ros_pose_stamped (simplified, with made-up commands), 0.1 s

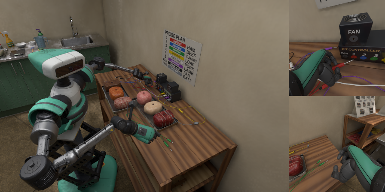R 540 -215 241, 18 56 -81, 94 -35 -3, 11, tips 17 28 106, 17 66 108, 6 44 74, -10 40 66, -21 39 60. L 536 579 28, 35 -19 -92, -49 -87 0, 1, tips 18 -35 106, 18 -57 108, 7 -45 62, -10 -43 56, -22 -42 51. Base. Camera 534 -826 905, -3 82 -57, 100 4 0
right_pose: {position: {x: 0.5396, y: -0.2148, z: 0.2412}, orientation: {x: -0.783, y: -0.538, z: -0.248, w: 0.190}}
right_gripper: {position: 0.0114}
right_thumb: {thumb_x: 0.0172, thumb_y: 0.0283, thumb_z: 0.1064}
right_index: {index_x: 0.0174, index_y: 0.0657, index_z: 0.1077}
right_middle: {middle_x: 0.0064, middle_y: 0.0438, middle_z: 0.0741}
right_ring: {ring_x: -0.0102, ring_y: 0.0398, ring_z: 0.0662}
right_little: {little_x: -0.0212, little_y: 0.0387, little_z: 0.0598}
left_pose: {position: {x: 0.5362, y: 0.5794, z: 0.0285}, orientation: {x: 0.947, y: -0.246, z: 0.199, w: 0.051}}
left_gripper: {position: 0.0011}
left_thumb: {thumb_x: 0.0184, thumb_y: -0.0346, thumb_z: 0.1064}
left_index: {index_x: 0.0184, index_y: -0.0567, index_z: 0.1084}
left_middle: {middle_x: 0.0067, middle_y: -0.0448, middle_z: 0.0623}
left_ring: {ring_x: -0.0100, ring_y: -0.0434, ring_z: 0.0557}
left_little: {little_x: -0.0218, little_y: -0.0421, little_z: 0.0510}
base: {forward: 0.0000, left: 0.0000, turn_left: 0.000}

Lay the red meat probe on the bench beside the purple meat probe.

right_pose: {position: {x: 0.5395, y: -0.2150, z: 0.2413}, orientation: {x: -0.783, y: -0.537, z: -0.248, w: 0.190}}
right_gripper: {position: 0.0116}
right_thumb: {thumb_x: 0.0169, thumb_y: 0.0284, thumb_z: 0.1067}
right_index: {index_x: 0.0179, index_y: 0.0661, index_z: 0.1079}
right_middle: {middle_x: 0.0064, middle_y: 0.0439, middle_z: 0.0743}
right_ring: {ring_x: -0.0103, ring_y: 0.0397, ring_z: 0.0661}
right_little: {little_x: -0.0213, little_y: 0.0392, little_z: 0.0595}
left_pose: {position: {x: 0.5225, y: 0.6123, z: 0.0291}, orientation: {x: 0.935, y: -0.290, z: 0.192, w: 0.062}}
left_gripper: {position: 0.0000}
left_thumb: {thumb_x: 0.0194, thumb_y: -0.0476, thumb_z: 0.0994}
left_index: {index_x: 0.0215, index_y: -0.0437, index_z: 0.1004}
left_middle: {middle_x: 0.0067, middle_y: -0.0448, middle_z: 0.0622}
left_ring: {ring_x: -0.0101, ring_y: -0.0437, ring_z: 0.0555}
left_little: {little_x: -0.0213, little_y: -0.0416, little_z: 0.0513}
base: {forward: -0.0001, left: 0.0000, turn_left: 0.000}
